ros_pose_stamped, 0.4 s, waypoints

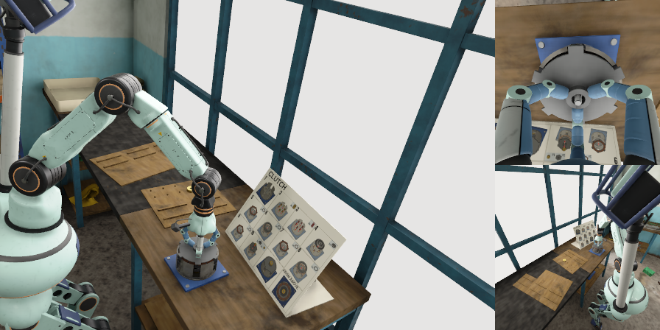R 354 -339 80, -1 -1 -100, 53 85 -2, 30, tips 0 -23 132, 22 12 131, -18 11 131. Base. Camera -154 -1129 922, 56 68 -48, 81 -56 15
pose: {position: {x: 0.3535, y: -0.3386, z: 0.0802}, orientation: {x: -0.274, y: -0.962, z: 0.009, w: 0.004}}
gripper: {position: 0.0301}
thumb: {thumb_x: 0.0000, thumb_y: -0.0229, thumb_z: 0.1316}
index: {index_x: 0.0218, index_y: 0.0121, index_z: 0.1313}
middle: {middle_x: -0.0184, middle_y: 0.0109, middle_z: 0.1314}
base: {forward: 0.0000, left: 0.0000, turn_left: 0.000}

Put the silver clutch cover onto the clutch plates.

pose: {position: {x: 0.3533, y: -0.3386, z: 0.0719}, orientation: {x: -0.274, y: -0.962, z: 0.008, w: 0.004}}
gripper: {position: 0.0154}
thumb: {thumb_x: 0.0000, thumb_y: -0.0119, thumb_z: 0.1257}
index: {index_x: 0.0057, index_y: 0.0032, index_z: 0.1214}
middle: {middle_x: -0.0036, middle_y: 0.0028, middle_z: 0.1214}
base: {forward: 0.0000, left: 0.0002, turn_left: 0.000}
